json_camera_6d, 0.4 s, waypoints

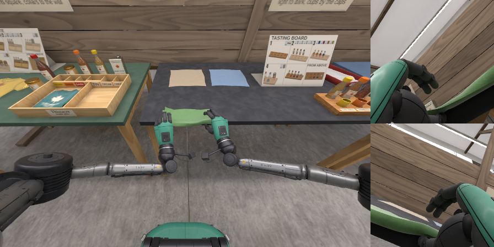R 103 -20 601, -31 -31 90, 1 -95 -32, 40, tips 15 19 125, 23 74 125, 6 73 126, -10 40 66, -22 39 59. L -88 -16 597, -18 -48 86, 0 87 49, 40, tips 15 -19 124, 24 -74 125, 6 -73 125, -10 -40 66, -21 -39 59. Base. Head 0 38. Camera 449, 0 -68 -73
{"right": {"position": [0.103, -0.020, 0.601], "rotation": [-0.951, 0.089, -0.297, 0.012, -0.947, -0.321], "gripper": 0.040, "thumb": [0.015, 0.019, 0.125], "index": [0.023, 0.074, 0.125], "middle": [0.006, 0.073, 0.126], "ring": [-0.010, 0.040, 0.066], "little": [-0.022, 0.039, 0.059]}, "left": {"position": [-0.088, -0.016, 0.597], "rotation": [0.983, -0.092, 0.160, 0.002, 0.872, 0.489], "gripper": 0.040, "thumb": [0.015, -0.019, 0.124], "index": [0.024, -0.074, 0.125], "middle": [0.006, -0.073, 0.125], "ring": [-0.010, -0.040, 0.066], "little": [-0.021, -0.039, 0.059]}, "base": [0.000, 0.000, 0.000], "head": [0.001, 0.665]}

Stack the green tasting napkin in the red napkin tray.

{"right": {"position": [0.103, -0.016, 0.603], "rotation": [-0.951, 0.088, -0.298, 0.012, -0.947, -0.320], "gripper": 0.024, "thumb": [0.015, 0.026, 0.125], "index": [0.023, 0.066, 0.125], "middle": [0.006, 0.063, 0.126], "ring": [-0.010, 0.040, 0.067], "little": [-0.021, 0.039, 0.059]}, "left": {"position": [-0.088, -0.012, 0.600], "rotation": [0.983, -0.092, 0.160, 0.002, 0.872, 0.489], "gripper": 0.027, "thumb": [0.015, -0.025, 0.124], "index": [0.024, -0.067, 0.125], "middle": [0.006, -0.065, 0.125], "ring": [-0.010, -0.040, 0.067], "little": [-0.021, -0.040, 0.058]}, "base": [0.000, 0.000, 0.000], "head": [0.001, 0.665]}
